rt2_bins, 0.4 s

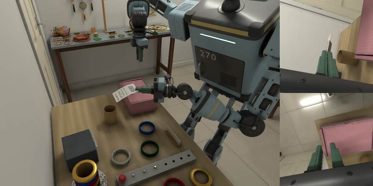R 340 -322 215, -1 -1 -100, 28 96 -1, 19. L 492 -146 163, 67 -74 -5, -7 1 -100, 0. Base. Camera 941 409 626, -53 -64 -56, -77 64 0

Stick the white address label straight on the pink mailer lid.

0 164 148 115 128 128 123 210 74 82 117 126 117 127 255 128 128 128
